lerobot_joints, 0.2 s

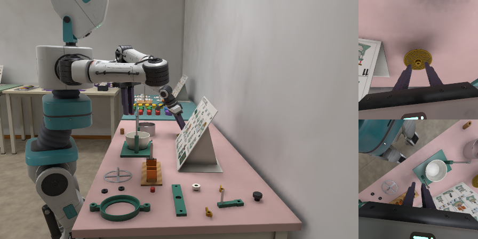R joints 90 41 -73 138 -80 100 -19, 288 -129 221, 6 3 -100, 89 45 7, 20. L joints 90 10 -122 55 87 -43 49, 698 99 44, 47 -5 -88, 10 99 0, 46. Torso joints 383. Base. Camera -62 -1310 474, 45 87 -23, 89 -45 4
{"right_j1.pos": 90.4, "right_j2.pos": 41.0, "right_j3.pos": -72.7, "right_j4.pos": 138.2, "right_j5.pos": -80.3, "right_j6.pos": 100.0, "right_j7.pos": -18.8, "right_grip.pos": 16, "left_j1.pos": 90.0, "left_j2.pos": 9.6, "left_j3.pos": -122.2, "left_j4.pos": 55.0, "left_j5.pos": 86.8, "left_j6.pos": -42.8, "left_j7.pos": 48.9, "left_grip.pos": 36, "t1.pos": 383.4, "forward.pos": 0.0, "left.pos": 0.0, "turn_left.pos": 0.0}

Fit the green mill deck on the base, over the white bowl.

{"right_j1.pos": 90.1, "right_j2.pos": 53.6, "right_j3.pos": -69.0, "right_j4.pos": 138.7, "right_j5.pos": -76.4, "right_j6.pos": 102.3, "right_j7.pos": -31.6, "right_grip.pos": 42, "left_j1.pos": 89.9, "left_j2.pos": 9.6, "left_j3.pos": -122.2, "left_j4.pos": 54.9, "left_j5.pos": 86.8, "left_j6.pos": -42.8, "left_j7.pos": 49.0, "left_grip.pos": 36, "t1.pos": 384.2, "forward.pos": 0.0, "left.pos": 0.0, "turn_left.pos": 0.0}
